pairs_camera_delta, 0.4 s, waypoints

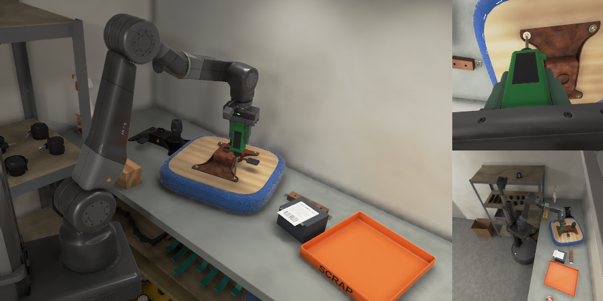R 46 -43 1234, -2 80 59, -90 -27 33, 42. Base. Camera 1711, 9 -88 -47

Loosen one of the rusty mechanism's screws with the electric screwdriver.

position x=-2 y=+12 z=+5 grip=-10 | base forward=+0 left=+0 turn_left=+0.0
